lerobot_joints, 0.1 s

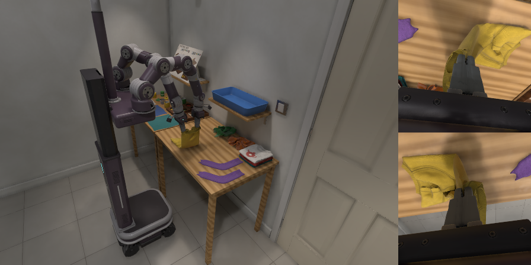R joints -11 47 33 77 2 25 -171, 459 -111 195, -5 1 -100, 1 -100 -1, 3. L joints -52 33 59 65 -34 19 84, 344 -112 194, 22 1 -98, -1 100 1, 2. Torso joints 891. Base. Camera -292 -1295 951, 47 72 -50, 84 -54 2
{"right_j1.pos": -10.8, "right_j2.pos": 47.5, "right_j3.pos": 32.7, "right_j4.pos": 77.2, "right_j5.pos": 1.7, "right_j6.pos": 25.3, "right_j7.pos": -171.3, "right_grip.pos": 3, "left_j1.pos": -52.2, "left_j2.pos": 33.2, "left_j3.pos": 58.5, "left_j4.pos": 65.2, "left_j5.pos": -33.7, "left_j6.pos": 18.7, "left_j7.pos": 84.3, "left_grip.pos": 2, "t1.pos": 891.5, "forward.pos": 0.0, "left.pos": 0.0, "turn_left.pos": 0.0}

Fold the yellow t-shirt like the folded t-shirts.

{"right_j1.pos": -10.1, "right_j2.pos": 48.1, "right_j3.pos": 32.9, "right_j4.pos": 76.9, "right_j5.pos": 1.3, "right_j6.pos": 24.5, "right_j7.pos": -171.7, "right_grip.pos": 0, "left_j1.pos": -52.6, "left_j2.pos": 34.6, "left_j3.pos": 58.4, "left_j4.pos": 63.9, "left_j5.pos": -33.7, "left_j6.pos": 18.5, "left_j7.pos": 84.8, "left_grip.pos": 4, "t1.pos": 891.6, "forward.pos": -0.1, "left.pos": 0.0, "turn_left.pos": 0.0}
